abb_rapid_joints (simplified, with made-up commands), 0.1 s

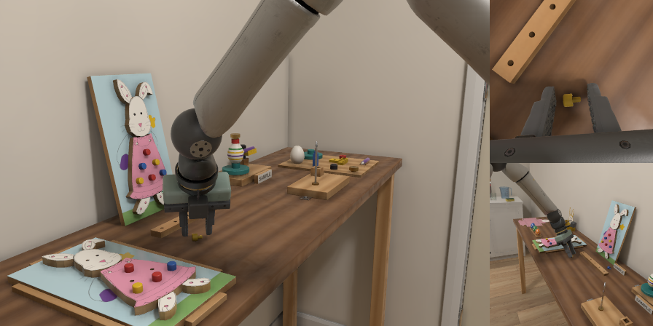R joints -17 39 -7 101 -43 32 97, 631 17 825, 32 -38 -87, -77 -64 0, 33. Torso joints 449. Camera 160 632 1129, 50 -84 -23, -86 -51 -1
MoveAbsJ [-16.5,39.3,-7.2,100.8,-42.5,32.5,96.7], v10, fine, tool0;
g_MoveTo 32.8;
Set_torso [449.2];

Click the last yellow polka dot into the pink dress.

MoveAbsJ [-17.3,41.4,-7.4,94.1,-35.1,43.0,102.0], v300, fine, tool0;
